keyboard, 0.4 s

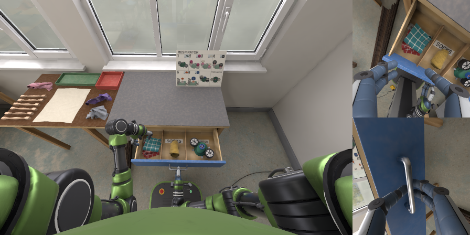R 15 931 164, 2 56 83, -1 83 -56, 5, tips 0 -13 145, 12 8 147, -12 9 147. L -201 719 296, 0 100 1, 92 0 40, 56, tips 0 37 145, 12 -36 147, -12 -36 146. Base. Head 0 57. Camera 1601, 0 84 54, 100 0 0

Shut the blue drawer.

R> x5 thumb 0 5 -2 index 0 -5 -3 middle 0 -5 -2 L> x1
